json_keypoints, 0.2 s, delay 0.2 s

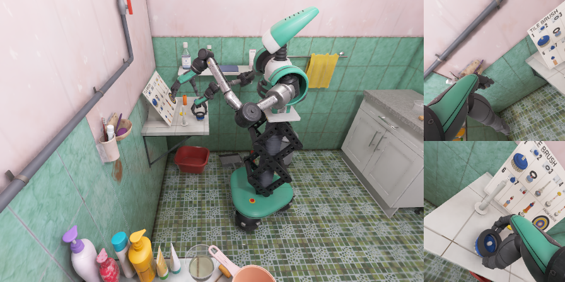R 484 -179 875, -1 -2 -100, 100 -1 -1, 66, tips 15 4 124, 24 85 125, 6 86 125, -10 42 57, -21 41 52. L 538 203 1195, 0 0 -100, -100 0 0, 96, tips 15 12 123, 21 -106 124, 4 -106 125, -13 -107 122, -28 -104 102. Base. Camera 435 1240 1660, -2 -81 -59, -100 2 1
{"right": {"points": [484.8, -176.1, 995.1, 440.7, -178.6, 875.5, 526.8, -179.5, 874.7], "thumb": [14.9, 4.4, 124.4], "index": [24.0, 85.2, 125.2], "middle": [6.3, 85.8, 125.2], "ring": [-10.2, 42.2, 57.3], "little": [-21.4, 41.4, 52.1]}, "left": {"points": [538.2, 203.3, 1315.1, 479.7, 203.2, 1195.3, 595.7, 203.2, 1194.9], "thumb": [15.1, 12.0, 123.1], "index": [21.1, -105.7, 124.2], "middle": [4.0, -106.2, 125.3], "ring": [-12.5, -106.9, 121.5], "little": [-28.1, -104.4, 102.2]}, "base": [0.0, 0.0, 0.000]}

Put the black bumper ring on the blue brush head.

{"right": {"points": [484.2, -176.5, 976.9, 447.6, -179.1, 857.3, 518.8, -179.8, 856.7], "thumb": [15.5, 13.4, 124.8], "index": [23.1, 81.1, 125.1], "middle": [6.3, 82.2, 124.8], "ring": [-10.3, 42.4, 57.1], "little": [-20.9, 41.1, 52.4]}, "left": {"points": [538.1, 203.4, 1315.1, 479.7, 203.3, 1195.3, 595.7, 203.3, 1194.9]}, "base": [-0.2, -0.2, 0.000]}
